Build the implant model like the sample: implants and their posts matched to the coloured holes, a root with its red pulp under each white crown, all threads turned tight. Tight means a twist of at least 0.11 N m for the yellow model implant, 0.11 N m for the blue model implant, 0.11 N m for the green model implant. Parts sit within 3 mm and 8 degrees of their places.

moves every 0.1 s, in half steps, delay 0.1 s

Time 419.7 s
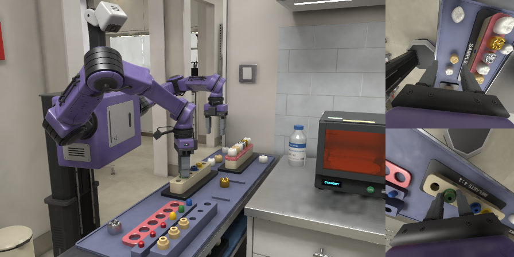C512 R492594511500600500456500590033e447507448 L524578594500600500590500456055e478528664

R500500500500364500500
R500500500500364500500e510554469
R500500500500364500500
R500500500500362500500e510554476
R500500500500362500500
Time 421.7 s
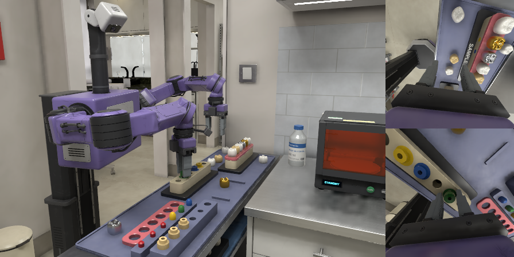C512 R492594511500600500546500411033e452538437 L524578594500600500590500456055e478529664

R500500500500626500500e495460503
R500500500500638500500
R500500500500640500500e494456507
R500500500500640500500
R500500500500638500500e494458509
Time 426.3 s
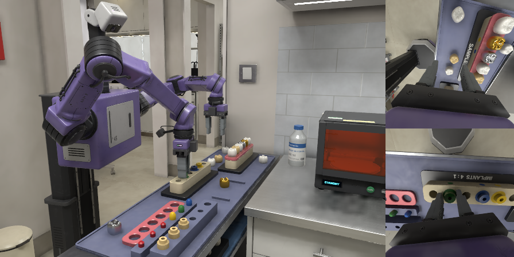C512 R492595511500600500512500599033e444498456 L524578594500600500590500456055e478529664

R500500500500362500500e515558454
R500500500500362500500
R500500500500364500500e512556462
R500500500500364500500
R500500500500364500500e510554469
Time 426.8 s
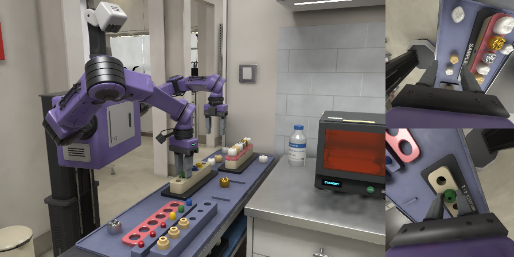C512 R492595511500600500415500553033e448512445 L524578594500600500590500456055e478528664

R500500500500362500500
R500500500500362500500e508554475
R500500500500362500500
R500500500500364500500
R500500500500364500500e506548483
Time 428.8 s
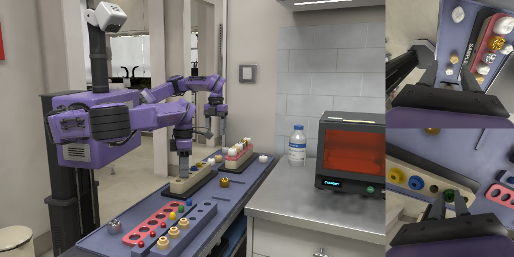C512 R492595511500600500502500400025e451533438 L524578594500600500590500456055e478528664

R500502500500638500500e494456509
R500502498500638500500
R500502498500636500500
R500502498500636500500e494454517
R500502498500638500500
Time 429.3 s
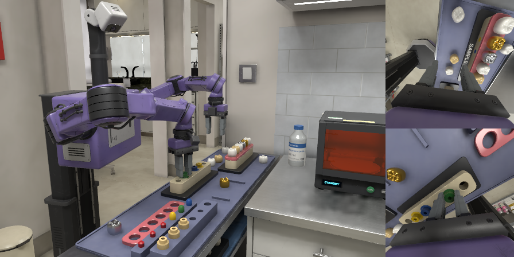C512 R492595511500600500410500456025e449520441 L524578594500600500590500456055e478528664

R500502498500638500500e493454521
R500502498500638500500
R500502498500638500500e491452527
R500502498500638500500
R500502498500638500500e489450534
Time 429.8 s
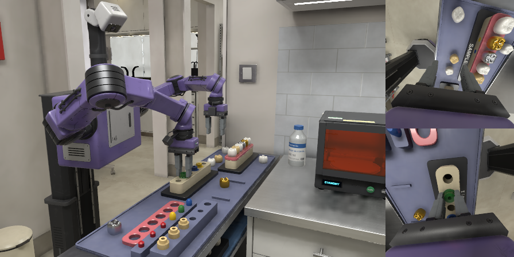C512 R492595511500600500416500555025e447510446 L524578594500600500590500456055e478528664

R500502498500636500500
R500502498500636502500e487448542
R500502500500638502500e488448547
R500502500500638502500
R500502500500634500500e485450554
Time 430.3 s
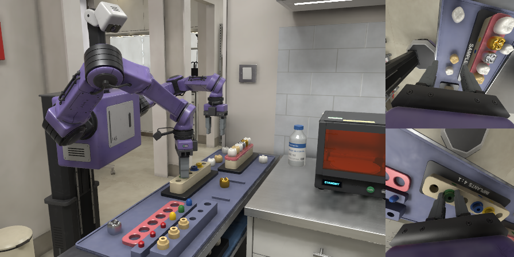C512 R492595511500600500504500600025e445498456 L524578594500600500590500456055e478528664

R500502500498614500500
R500502500498590500500
R500502500500574500500e489476534
R500500500500568500500
R500500500500568500500
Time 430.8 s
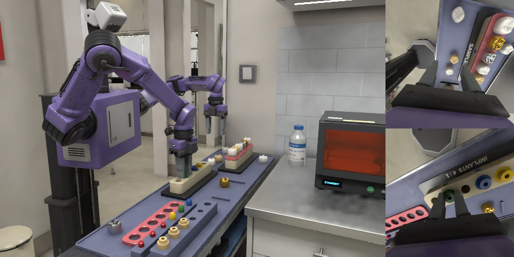C512 R492595511500600500568500573025e442492464 L524578594500600500590500456055e478529664

R500500500500566500500e492480533
R500500500500566500500
R500500500500564500500
R500500500500546500500
hold
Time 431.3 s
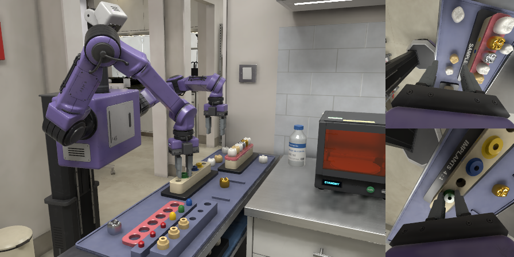C512 R492595511500600500596500528025e440487472 L524578594500600500590500456055e478528664

hold
R500500498500502500500
hold
hold
R500500500500518500500
R500500500500534500500e496494516
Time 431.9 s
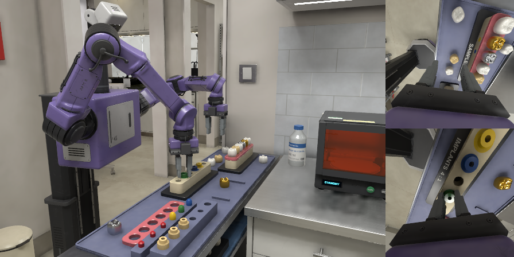C512 R492595511500600500598500522025e440486473 L524578594500600500590500456055e478528664

R500500500500546500500
R500500500500550500500
R500500500500552500500
R500500500500548500500
R500500500500534500500
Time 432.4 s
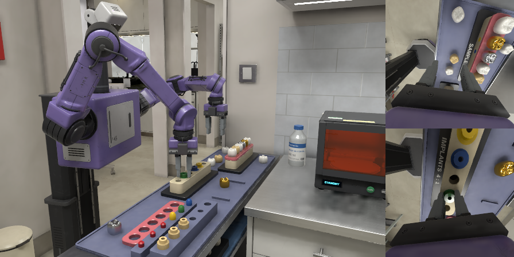C512 R492595511500600500599500488025e438484479 L524578594500600500590500456055e478529664

hold
hold
hold
R500500498500502500510
R500500498500502500509
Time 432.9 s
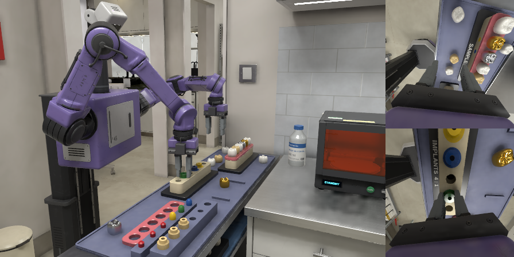C512 R492595511500600501598500478025e438484480 L524578594500600500590500456055e478529664

R500498500
R500486500
R501474504500498500500e490496491
R511466523500488500500e497498495
R521468547500478500497e513506507
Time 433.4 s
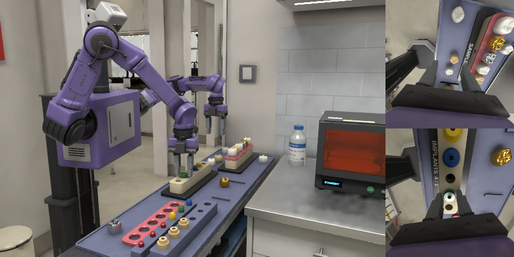C512 R492593511500600501598500478034e436483479 L524578594500600500590500456055e478529664

R533478568500470500500e530514522
R538490579500464500500e542522529
R541498584500462500500e547528534
R539500582500462500500e549532537
R535500575500464500500e543532533
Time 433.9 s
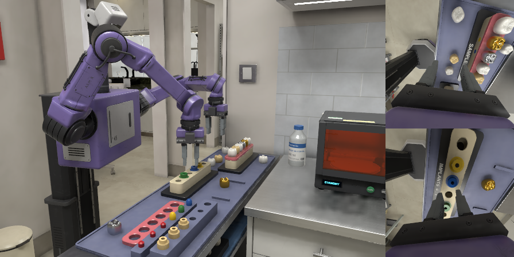C512 R498589524500600500600500499031e443486484 L524578594500600500590500456055e478528664

R529502565500470500500
R521508547500478500500
R513516530502486499500
R507522514
R503526505
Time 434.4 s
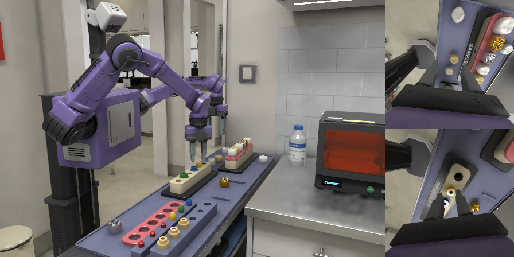C512 R505591538499600500598501520031e451493491 L524578594500600500590500456055e478529664

R500524500500500500500
R500520498
R500512500
hold
hold
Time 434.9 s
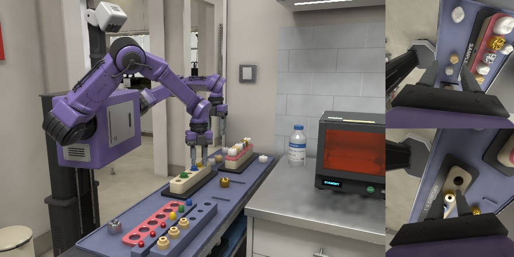C512 R505595538499600500598501521031e452494492 L524578594500600500590500456055e478529664

hold
R500500498500500500470
R500500500500502500500
R500500500500520500500
R500500500500540500500
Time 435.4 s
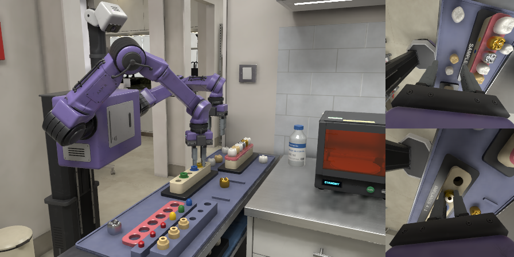C512 R505595538499600500598500521021e452494492 L524578594500600500590500456055e478529664

R500500500500554500500e488490522
R500500500500558500500
R500500500500560500500
R500500498500558500500
R499500498500542500500
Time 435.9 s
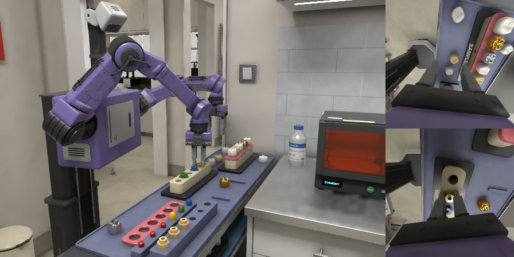C512 R505595538500600500598500481021e450492498 L524578594500600500590500456055e478528664

hold
hold
hold
R500500500500500500510
R500500500500500500508
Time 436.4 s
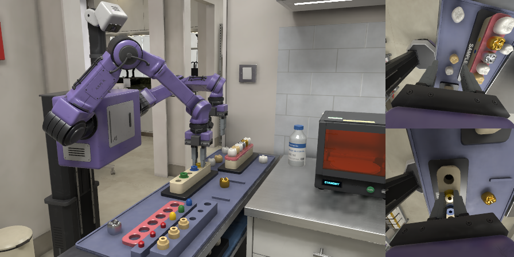C512 R505595538500600501595500468021e449491499 L524578594500600500590500456055e478528664

hold
hold
R500496500
R498486500
R499472496500498500500
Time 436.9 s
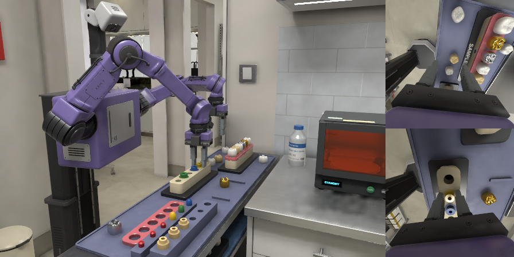C512 R505595538500600500595500468029e448491499 L524578594500600500590500456055e478528664

R496466476500488500500e487486468
R494466451500474500508e486484447
R492478432500462500500e488486431
R493488422500456500500e489490427
R492496418500454500500e492496426
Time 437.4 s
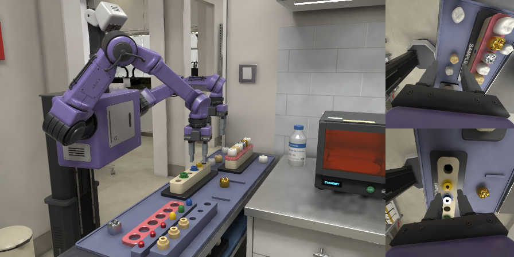C512 R504589530500600501599500483037e445488488 L524578594500600500590500456055e478528664

R492500418498456500500e490500425
R489500419498456501500
R489500419498454501500
R490500417500454500500
R492500418500454500500
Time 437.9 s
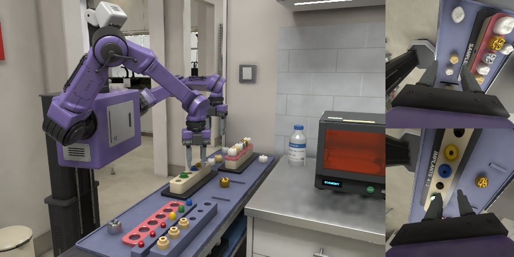C512 R502589514500600500599500514037e443488475 L524578594500600500590500456055e478529664

R492500418500454500500e479516425
R492500418500454502500e478520424
R492502418500456500500e475522426
R491502419500456500500e472522429
R489502419498456500500e469524433
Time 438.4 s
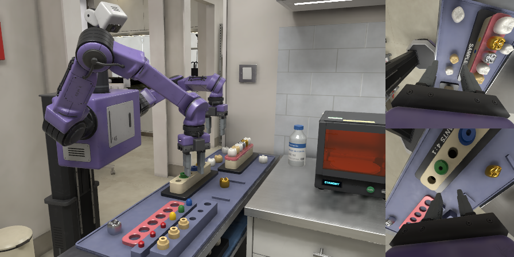C512 R500589494500600501587500550037e437492455 L524578594500600500590500456055e478529664

R489500419498454500500e469528435
R491500419498454500500e466530436
R491500419500454500500
R492500418500456502500
R492500418500456502500
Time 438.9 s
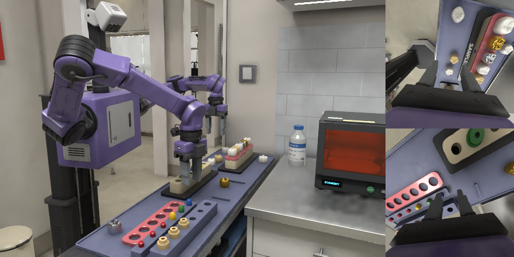C512 R498589478500600500567499574037e431497444 L524578594500600500590500456055e478528664

R492500418498454500500
R492500418498454500500e461540451
R491500419498454500500e459544451
R491500419500456500500
R491500419500454500500
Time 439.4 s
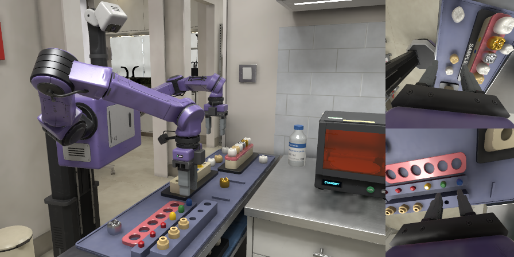C512 R496589460500600500538500592037e422506433 L524578594500600500590500456055e478529664

R491500419500454500500
R492500418498454500500
R491500419498456501500
R490500423498458501500e475536477
R492502432500462502500
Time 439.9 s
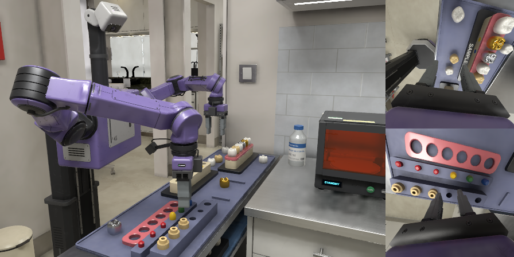C512 R494589443500600500505500600037e415514426 L524578594500600500590500456055e478529664

R498508448500472500500
R502514466500482500500
R504514483498490500500
hold
hold
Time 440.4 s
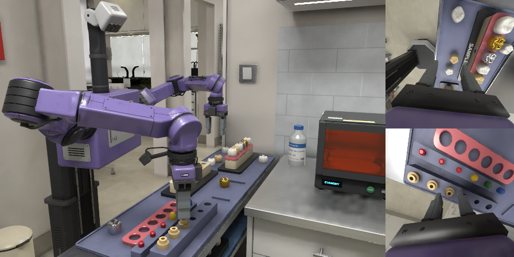C512 R494591432500600500484500599037e412519423 L524578594500600500590500456055e478528664

hold
hold
R500520500
R500538500
R500544500
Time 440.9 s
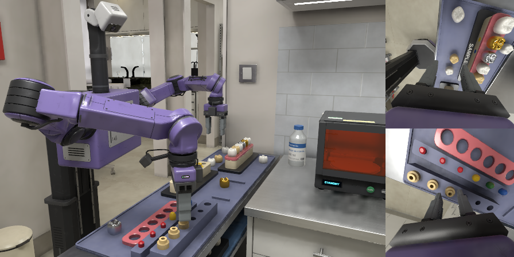C512 R494593432500600499484501599037e413519423 L524578594500600500590500456055e478528664

R500536500
hold
hold
R500502500
hold
R500502500500500500463
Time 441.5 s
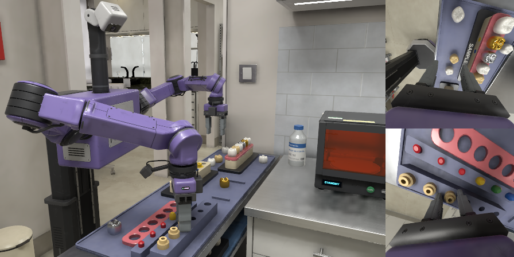C512 R494598432500600500484500599037e414521422 L524578594500600500590500456055e478528664

R500500500
hold
hold
R500492500
R500476500
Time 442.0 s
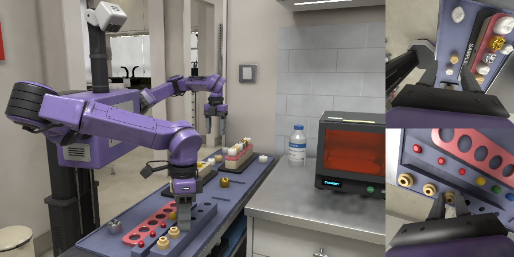C512 R494599432500600500484500599026e414521422 L524578594500600500590500456055e478528664

R500458500
R500444500e489490501
R501442521502496500500
R507446555502488500500
R512460594500478500500
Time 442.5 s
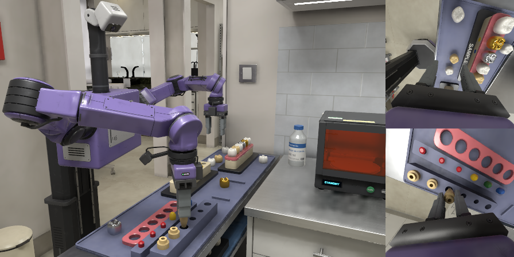C512 R494589433500600500482500598026e412519423 L524578594500600500590500456055e478528664

R516474619500472500500
R517486632500470500500e548466530
R518490636500468500500e555470534
R516492636502468500500e561472538
R516492636502466500500e563470544
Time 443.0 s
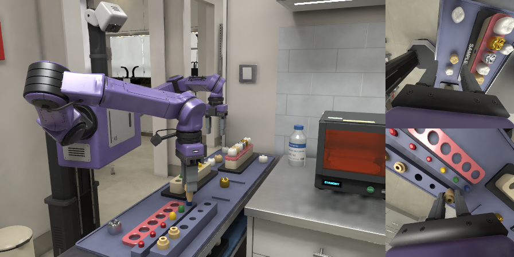C512 R498584459500600499462501593026e421511429 L524578594500600500590500456055e478528664

R517494638502466500500e566472549
R517494638502468499500e569474556
R517492638502468499500e569478560
R517492638502468499500e570482567
R518492636502468500500e570488573
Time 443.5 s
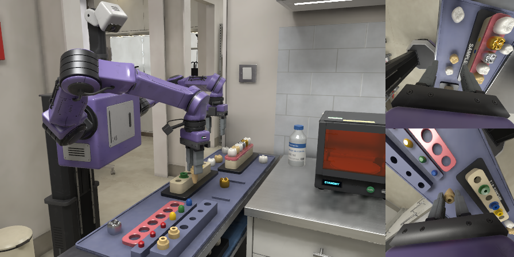C512 R502582489500600499441500581026e435505440 L524578594500600500590500456055e478528664

R517492638502468500500e569492579
R519492639502468500500e566496582
R519492639502468499500e565500586
R520494637500466498500e562506590
R518498636500468498500e557512594
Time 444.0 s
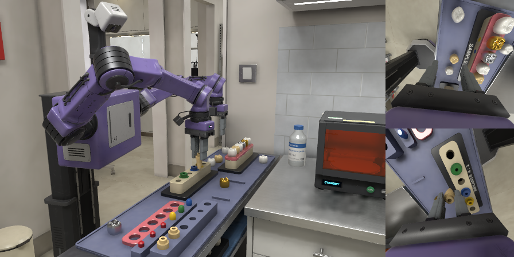C512 R506581518499600499423500564026e450503457 L524578594500600500590500456055e478529664

R516502634502468499500e553518595
R516508626502470499500e545524592
R514516600502476499500
R511526564502486499500
R507528531502492499500
